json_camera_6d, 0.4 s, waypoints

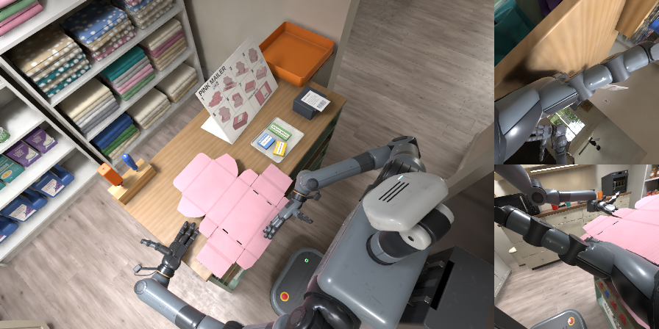R 181 273 1107, 23 95 24, -95 26 -14, 96, tips 124 3 33, 33 142 97, 6 153 101, -22 147 93. L -237 245 1029, 43 -86 -27, -18 21 -96, 96, tips 124 -1 32, 33 -143 96, 6 -153 101, -22 -144 97. Base. Camera 1970, -6 -47 -88
{"right": {"position": [0.181, 0.273, 1.107], "rotation": [0.193, 0.193, -0.962, -0.955, 0.262, -0.139], "gripper": 0.096, "thumb": [0.124, 0.003, 0.033], "index": [0.033, 0.142, 0.097], "middle": [0.006, 0.153, 0.101], "ring": [-0.022, 0.147, 0.093]}, "left": {"position": [-0.237, 0.245, 1.029], "rotation": [-0.886, -0.460, 0.066, -0.180, 0.208, -0.962], "gripper": 0.096, "thumb": [0.124, -0.001, 0.032], "index": [0.033, -0.143, 0.096], "middle": [0.006, -0.153, 0.101], "ring": [-0.022, -0.144, 0.097]}, "base": [0.000, 0.000, 0.000]}

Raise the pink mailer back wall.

{"right": {"position": [0.181, 0.274, 1.109], "rotation": [0.190, 0.193, -0.963, -0.955, 0.263, -0.136], "gripper": 0.096, "thumb": [0.124, 0.001, 0.031], "index": [0.034, 0.142, 0.097], "middle": [0.006, 0.153, 0.101], "ring": [-0.022, 0.152, 0.088]}, "left": {"position": [-0.194, 0.195, 1.054], "rotation": [-0.804, -0.581, 0.122, -0.282, 0.193, -0.940], "gripper": 0.096, "thumb": [0.124, -0.001, 0.032], "index": [0.034, -0.143, 0.096], "middle": [0.006, -0.153, 0.102], "ring": [-0.022, -0.144, 0.097]}, "base": [0.000, 0.000, 0.000]}
